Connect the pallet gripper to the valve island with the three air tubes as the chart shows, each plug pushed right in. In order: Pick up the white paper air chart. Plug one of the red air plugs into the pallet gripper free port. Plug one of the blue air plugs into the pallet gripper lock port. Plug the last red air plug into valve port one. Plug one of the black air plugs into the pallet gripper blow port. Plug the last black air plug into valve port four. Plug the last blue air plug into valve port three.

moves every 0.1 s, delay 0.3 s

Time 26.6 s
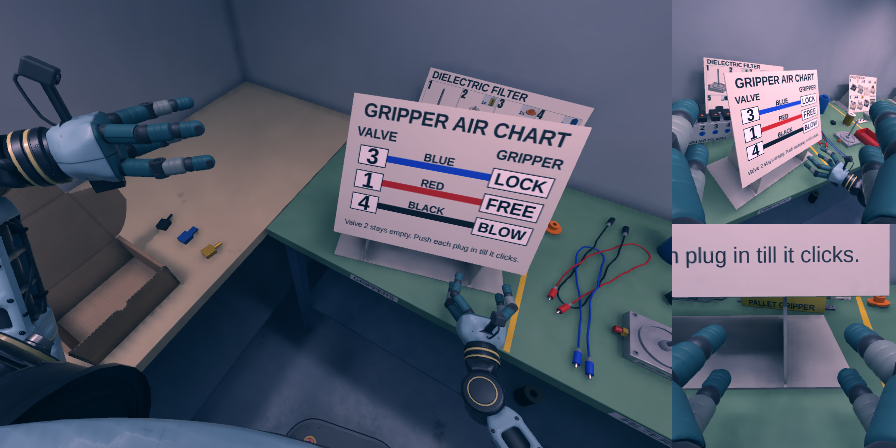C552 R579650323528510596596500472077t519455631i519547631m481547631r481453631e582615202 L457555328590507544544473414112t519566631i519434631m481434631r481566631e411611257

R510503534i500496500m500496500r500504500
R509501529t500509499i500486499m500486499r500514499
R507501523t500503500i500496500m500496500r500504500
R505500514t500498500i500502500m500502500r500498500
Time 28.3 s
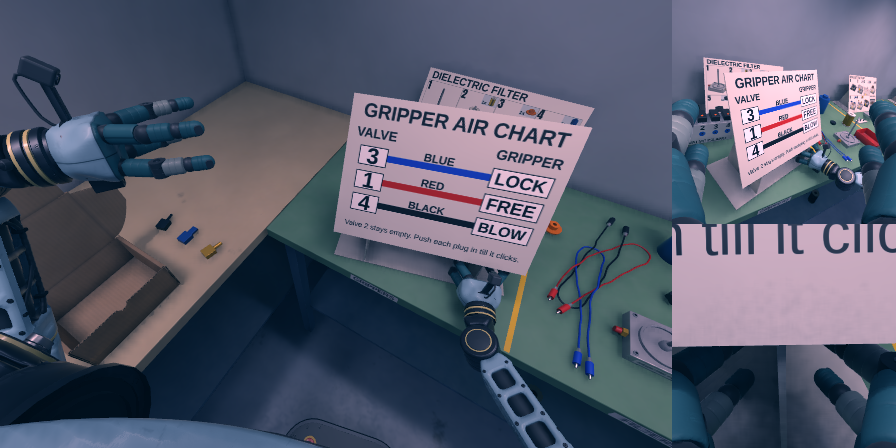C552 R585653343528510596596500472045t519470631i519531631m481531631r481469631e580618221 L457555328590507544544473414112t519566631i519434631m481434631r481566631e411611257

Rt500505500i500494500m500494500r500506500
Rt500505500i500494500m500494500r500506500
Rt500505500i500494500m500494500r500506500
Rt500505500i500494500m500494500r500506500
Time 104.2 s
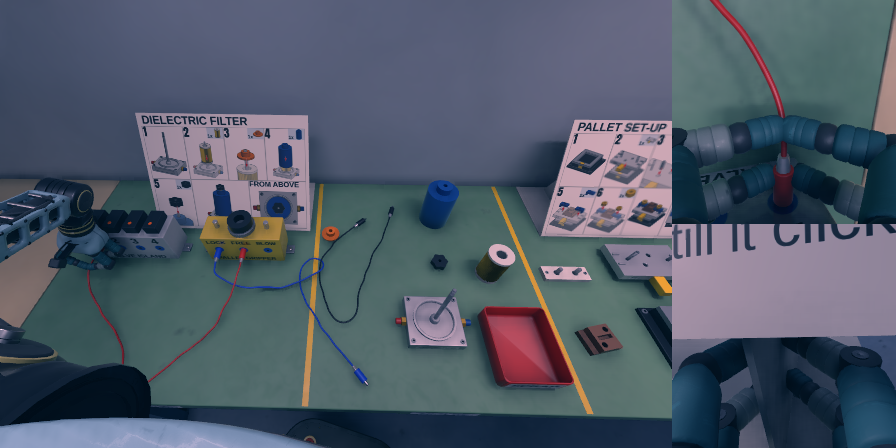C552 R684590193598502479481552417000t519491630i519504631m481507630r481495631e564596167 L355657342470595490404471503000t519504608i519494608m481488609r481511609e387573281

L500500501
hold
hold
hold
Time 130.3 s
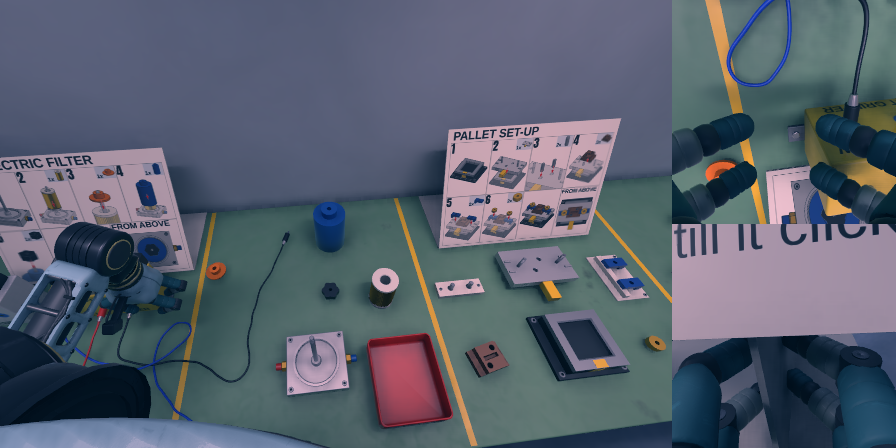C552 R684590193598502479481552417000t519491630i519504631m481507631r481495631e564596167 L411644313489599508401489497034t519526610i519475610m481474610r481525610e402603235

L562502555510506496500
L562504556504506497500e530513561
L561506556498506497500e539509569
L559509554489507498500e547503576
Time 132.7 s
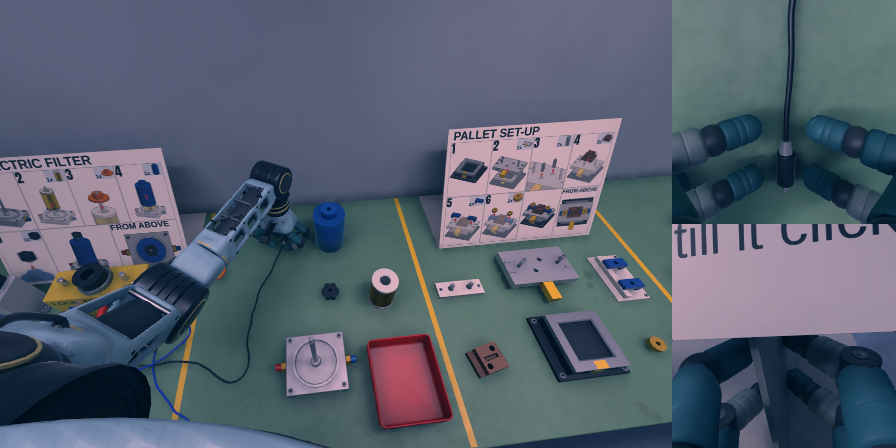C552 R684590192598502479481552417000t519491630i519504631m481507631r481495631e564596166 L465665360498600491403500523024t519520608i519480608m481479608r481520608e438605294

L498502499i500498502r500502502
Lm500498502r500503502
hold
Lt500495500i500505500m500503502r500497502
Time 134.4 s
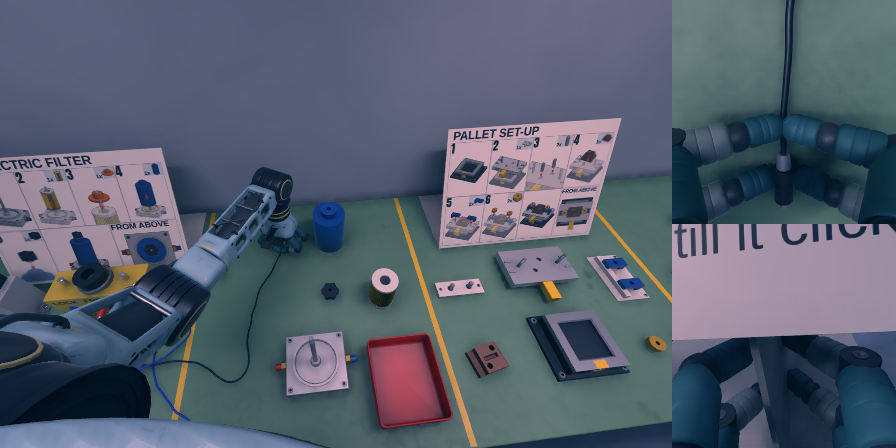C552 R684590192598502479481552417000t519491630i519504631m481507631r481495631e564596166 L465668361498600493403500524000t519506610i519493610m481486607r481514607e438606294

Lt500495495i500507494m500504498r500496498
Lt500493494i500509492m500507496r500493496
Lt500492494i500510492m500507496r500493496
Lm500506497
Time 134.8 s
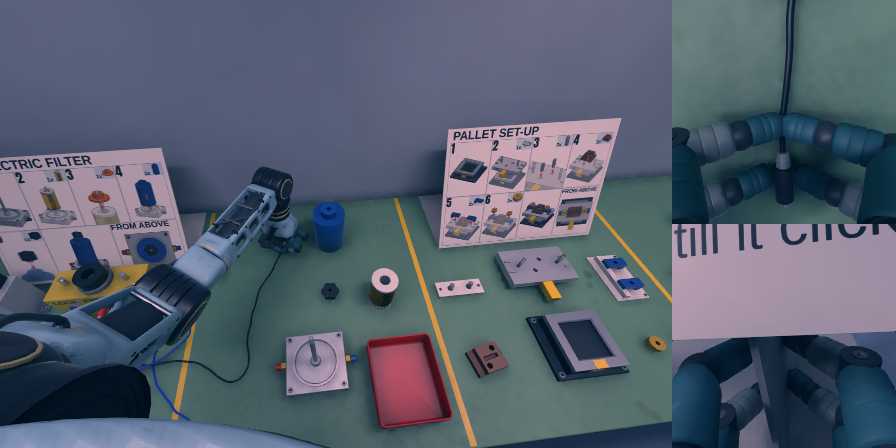C552 R684590193598502479481552417000t519491630i519504631m481507631r481495631e564596167 L465668361498600492403500524000t519505611i519493611m481486608r481515608e438606294

Lt500493495r500494497
hold
L498501500
L498499499
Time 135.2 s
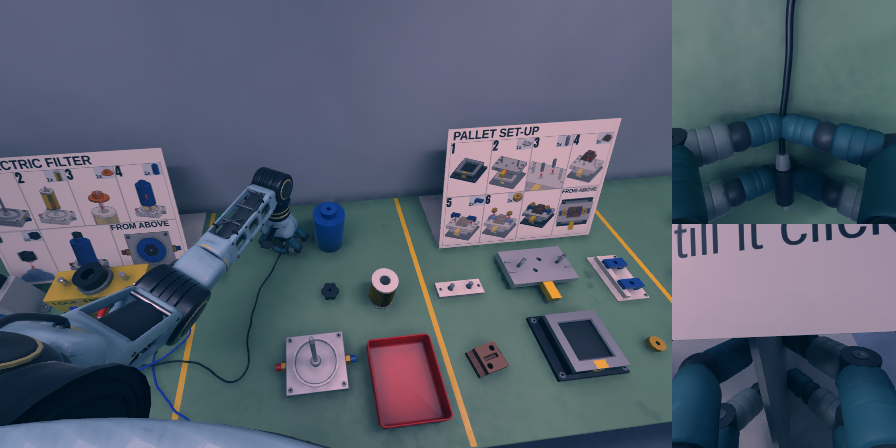C552 R684590192598502479481552417000t519491630i519504631m481507631r481495631e564596166 L465668360498600492403500524000t519505610i519493610m481488607r481513607e438606294

L497496497
L493489491
L489481483
L482475469502500500500
L475470456504499500500
L466469444507498500500e453516444
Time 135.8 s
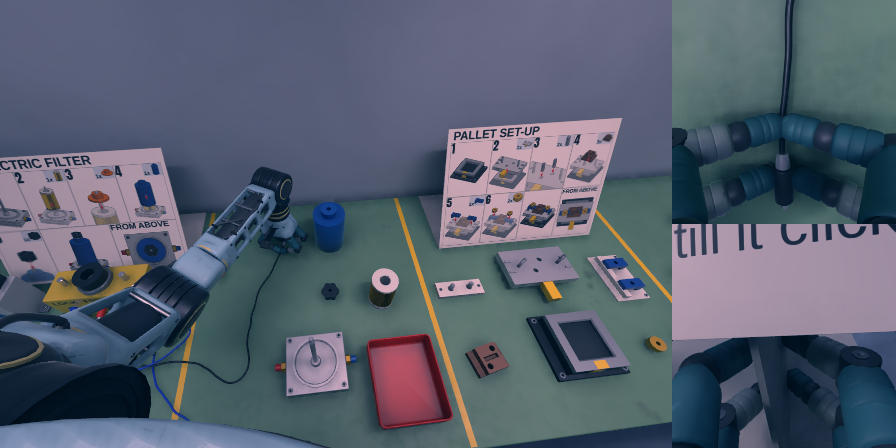C552 R684590192598502479481552417000t519491630i519504631m481507631r481495631e564596166 L465667359498600492403500524000t519505610i519493610m481487608r481512607e437606293

L459469437508497500500
L452472434508496500500
L448474435506496501500
L444476437503495501500e455487431
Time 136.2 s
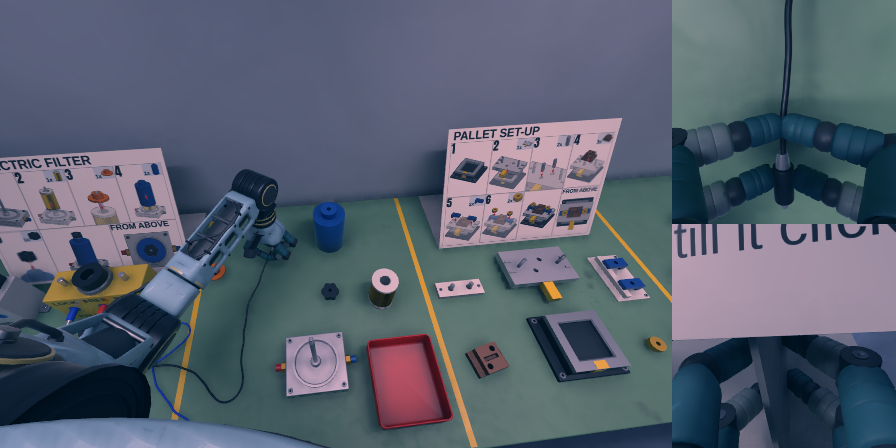C552 R684590192598502479481552417000t519491630i519504631m481507631r481495631e564596166 L459659348498600497403499523000t519505610i519493610m481487608r481512607e426611281

L441479440500495501500e463482432
L437482443497495500500e471479433
L434485446496495500500e479477434
L430487449496495500500e487476436
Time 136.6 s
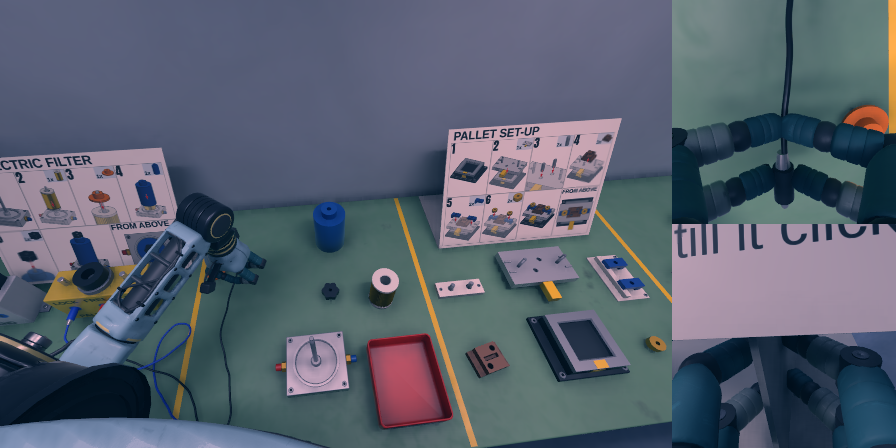C552 R684590192598502479481552417000t519491630i519504631m481507631r481495631e564596167 L444651329498600506402497518000t519505610i519493610m481487608r481512607e410611259

L428490451497495501500e494475438
L426492454498495502500e500475442
L424495457499495503500e504476448
L421497460500495505500
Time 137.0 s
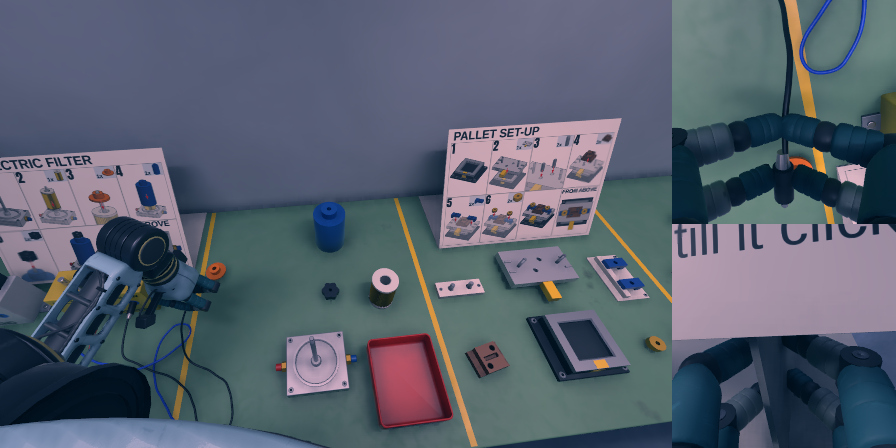C552 R684590193598502479481552417000t519491630i519504631m481507631r481495631e564596167 L424645311499600504401499512000t519505610i519493610m481487608r481512607e402604238

L420500463501494506500
L419502467501494509500e509487473
L418504470501494511500e511497484
L417507474499494512500e505499494
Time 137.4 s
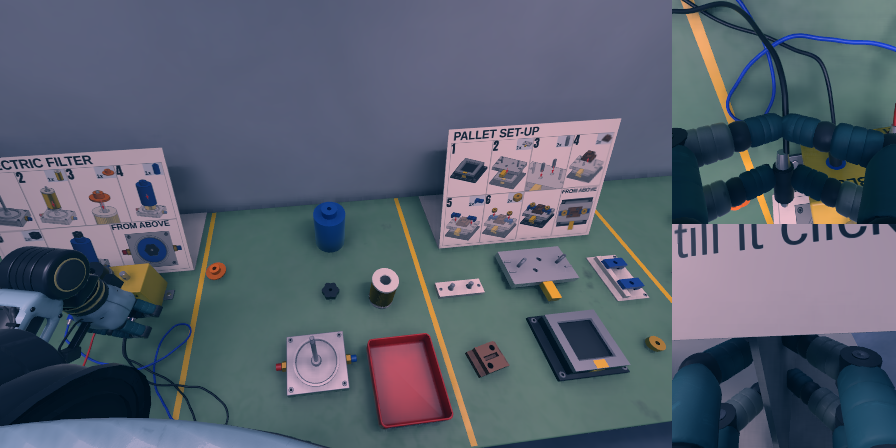C552 R684590193598502479481552417000t519491630i519504631m481507631r481495631e564596167 L401643298498600503400498507000t519505610i519493610m481488608r481512607e403597221

L416509478497494512500e500505506
L416512484495493512500e491506518
L416514490493493511500e483504527
L419517498492493510500
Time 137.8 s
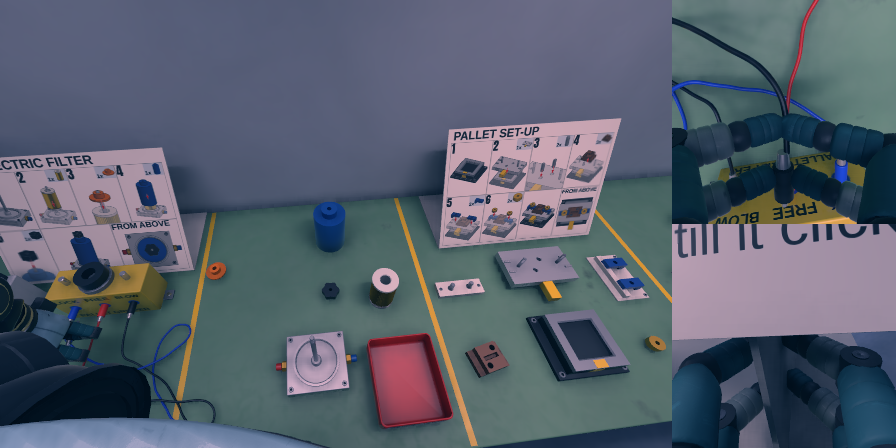C552 R684590193598502479481552417000t519491630i519504631m481507631r481495631e564596167 L376644288489599504401489501000t519504610i519493610m481488607r481512607e406594214

L423519505491494510500
L432520512493496508500
L443519516495497506500
L457516517
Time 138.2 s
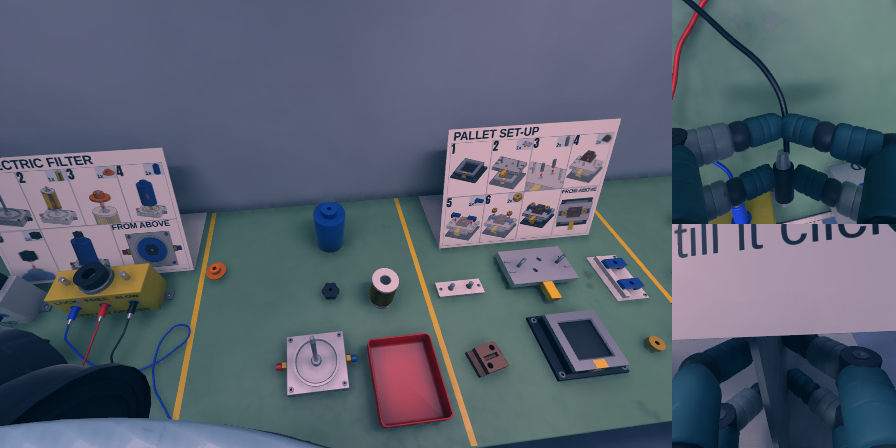C552 R684590193598502479481552417000t519491630i519504631m481507631r481495631e564596167 L349649284479598496402478495000t519504610i519493610m481488607r481512607e401595221

L469512516499499503500
L480508513
L488506509
hold
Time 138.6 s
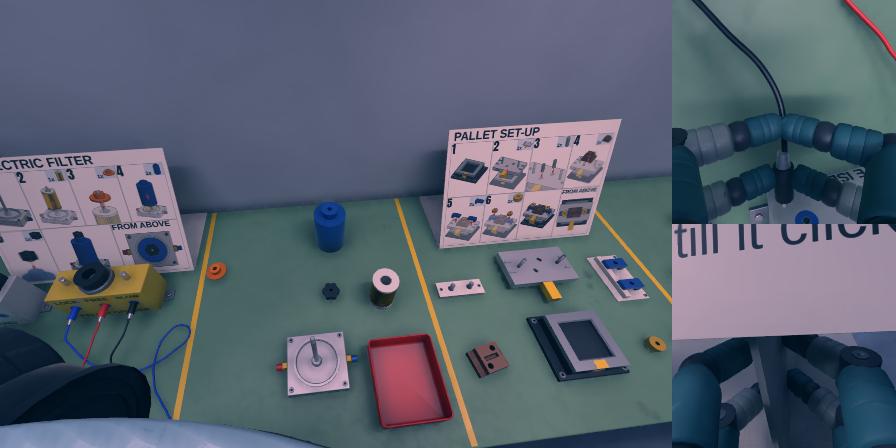C552 R684590193598502479482552417000t519491630i519504631m481507631r481495631e564596167 L332654287474596489404473493000t519504610i519493610m481488607r481512607e393593235

L497502502
hold
hold
L500500501
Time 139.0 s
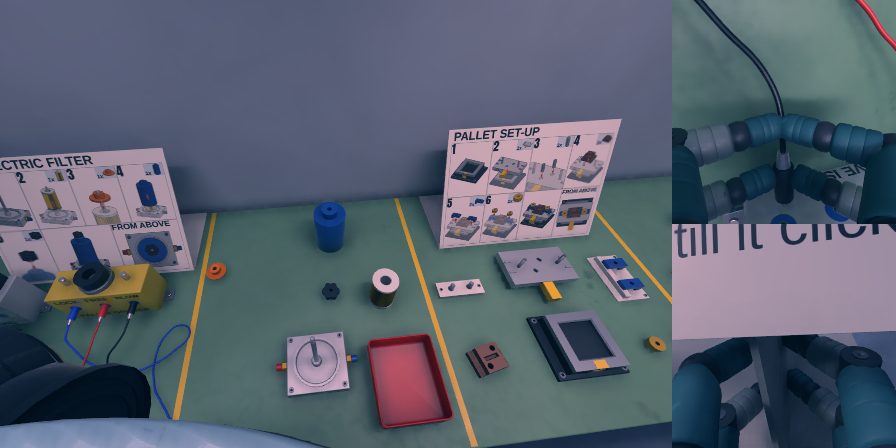C552 R684590193598502479481552417000t519491630i519504631m481507631r481495631e564596167 L325657291472595488405471493000t519504610i519493610m481488607r481512607e391592241

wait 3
L501500501
hold
L501500501
hold
hold
L500500502
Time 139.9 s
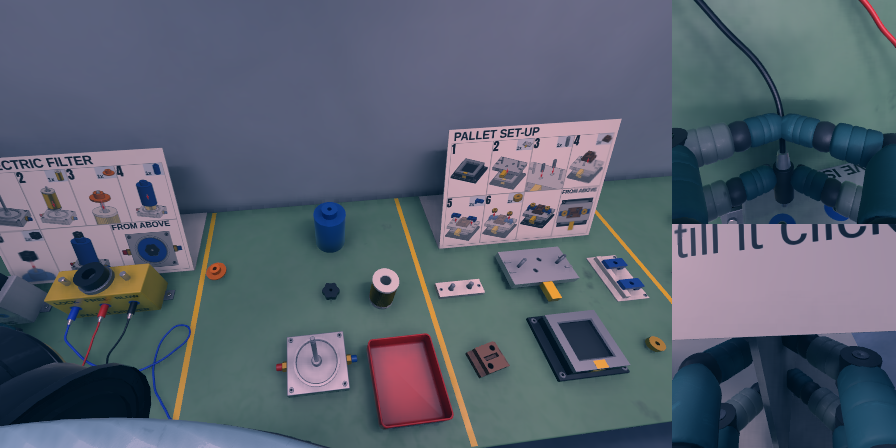C552 R684590193598502479481552417000t519491630i519504631m481507631r481495631e564596167 L325658291472595489405471493000t519504610i519493610m481488607r481512607e391592242

L501499504499500500500
L501499506
L501499508498500500500
L501499508
L500499507
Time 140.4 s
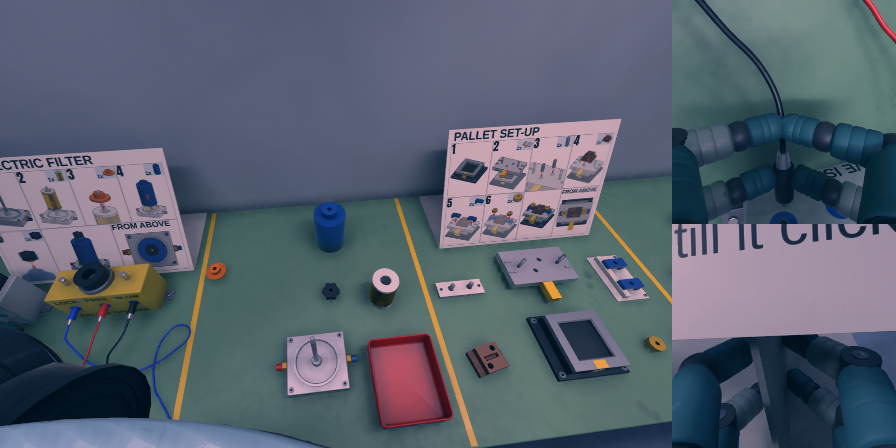C552 R684590193598502479481552417000t519491630i519504631m481507631r481495631e564596167 L325657292472595488405471493000t519504610i519493610m481488607r481512607e391592242

L500499507
L499500507
L499500507
L499500507
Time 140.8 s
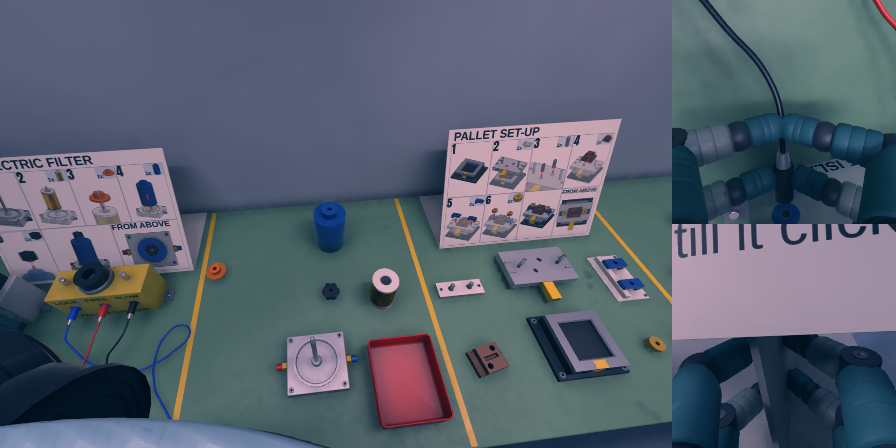C552 R684590192598502479481552417000t519491630i519504631m481507631r481495631e564596167 L325657294472595487405471493000t519504610i519493610m481488607r481512607e390592244

hold
hold
Rt500522487i500473482m500466476r500529480
hold
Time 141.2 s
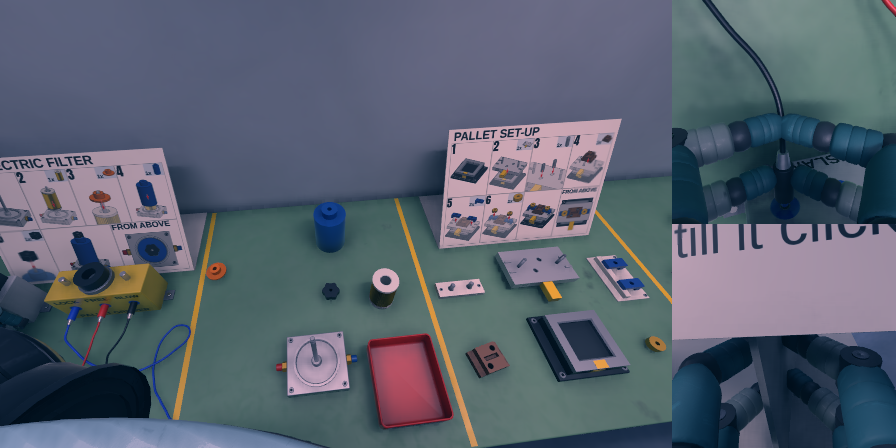C552 R684590193598502479481552417000t519491630i519504631m481507631r481495631e564596167 L325657296472595487405471493000t519504610i519493610m481488607r481512607e389592246

hold
L500500502t500492493i500513490m500508494r500492494
L500500503t500489491i500517486m500512491r500488491
L500500505t500489490i500517485
L500500506m500512491
L500500508r500488491
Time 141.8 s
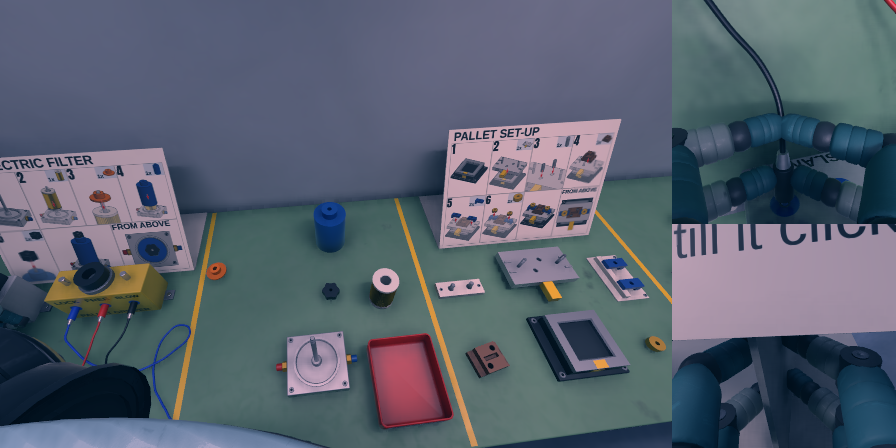C552 R684590193598502479481552417000t519491630i519504631m481507631r481495631e564596167 L325657297472595487405471493000t519504610i519493610m481488607r481512607e389591247

L499500509
L499500510
L499500511
L499500513
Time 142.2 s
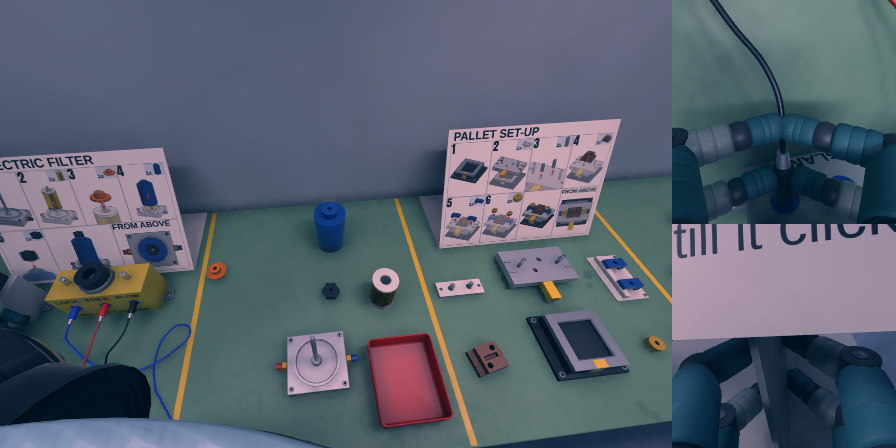C552 R684590193598502479481552417000t519491630i519504631m481507631r481495631e564596167 L325657298472595487405471493000t519504610i519493610m481489607r481511607e389591249

L499500513
L499500512
L499499510
L500500502
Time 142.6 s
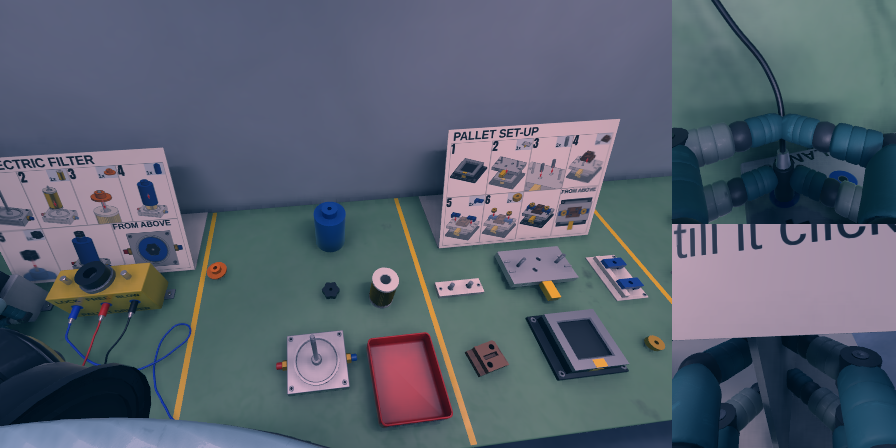C552 R684590193598502479481552417000t519491630i519504631m481507631r481495631e564596168 L325657300472595487405471493000t519504610i519493610m481489607r481511607e389591251

hold
hold
hold
hold
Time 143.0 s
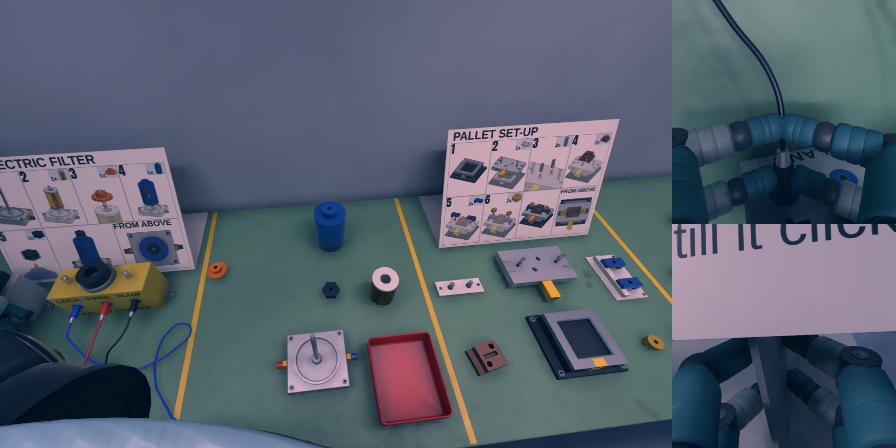C552 R684590193598502479481552417000t519491630i519504631m481507631r481495631e564596168 L325657301472595487405471493000t519504610i519493610m481489607r481511607e389591252

hold
L501499502
L501499501
hold
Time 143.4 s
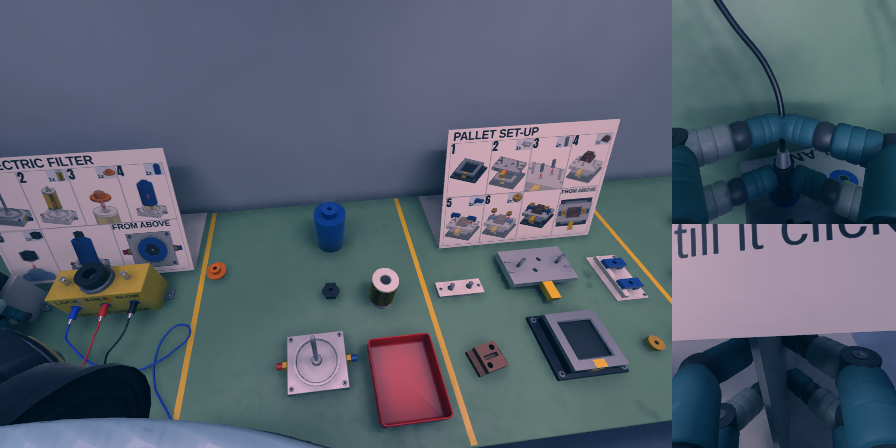C552 R684590193598502479482552417000t519491630i519504631m481507631r481495631e564596167 L325657300472595487405471493000t519504610i519493610m481489607r481511607e389591250

L501499501
hold
hold
L501499500
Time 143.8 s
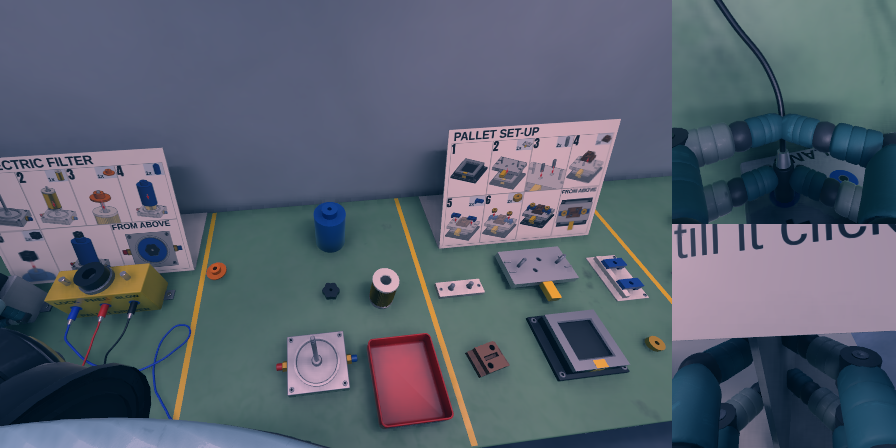C552 R684590193598502479481552417000t519491630i519504631m481507631r481495631e564596167 L325657299472595487405471493000t519504610i519493610m481489607r481511607e389591249

L502499499
L502499498
L502499497
hold
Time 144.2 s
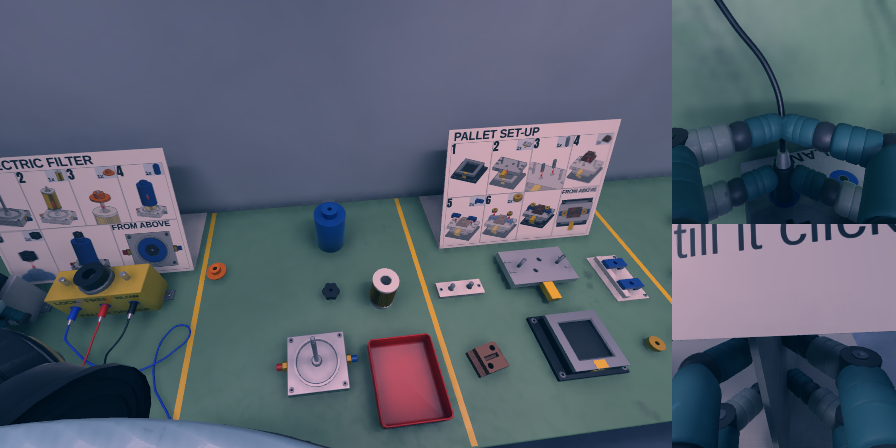C552 R684590193598502479481552417000t519491630i519504631m481507631r481495631e564596167 L325657299472595487405471493000t519504610i519493610m481489607r481511607e389591249

hold
hold
L501499499
hold
